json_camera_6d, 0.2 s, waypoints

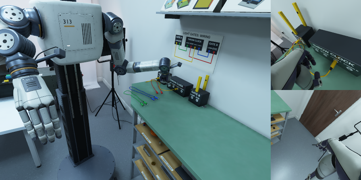R -241 94 424, -4 89 45, 67 36 -65, 96, tips 15 -12 123, 21 106 124, 4 106 125, -13 107 122, -28 104 102. L 258 -32 1173, 23 91 33, -3 35 -94, 11, tips 17 -29 106, 18 -65 108, 7 -44 74, -10 -39 65, -21 -39 59. Base. Camera 546, 5 -89 -45
{"right": {"position": [-0.241, 0.094, 0.424], "rotation": [0.745, -0.268, 0.611, 0.666, 0.359, -0.654], "gripper": 0.096, "thumb": [0.015, -0.012, 0.123], "index": [0.021, 0.106, 0.124], "middle": [0.004, 0.106, 0.125], "ring": [-0.013, 0.107, 0.122], "little": [-0.028, 0.104, 0.102]}, "left": {"position": [0.258, -0.032, 1.173], "rotation": [0.973, -0.203, -0.109, -0.032, 0.350, -0.936], "gripper": 0.011, "thumb": [0.017, -0.029, 0.106], "index": [0.018, -0.065, 0.108], "middle": [0.007, -0.044, 0.074], "ring": [-0.010, -0.039, 0.065], "little": [-0.021, -0.039, 0.059]}, "base": [0.000, 0.000, 0.000]}

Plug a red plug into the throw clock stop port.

{"right": {"position": [-0.241, 0.095, 0.425], "rotation": [0.745, -0.267, 0.611, 0.666, 0.359, -0.654], "gripper": 0.096, "thumb": [0.015, -0.012, 0.123], "index": [0.021, 0.106, 0.124], "middle": [0.004, 0.106, 0.125], "ring": [-0.013, 0.107, 0.122], "little": [-0.028, 0.104, 0.102]}, "left": {"position": [0.237, -0.035, 1.177], "rotation": [0.924, -0.087, -0.371, -0.324, 0.334, -0.885], "gripper": 0.011, "thumb": [0.017, -0.029, 0.107], "index": [0.018, -0.065, 0.108], "middle": [0.007, -0.044, 0.073], "ring": [-0.010, -0.040, 0.066], "little": [-0.021, -0.039, 0.058]}, "base": [0.000, 0.000, -0.001]}
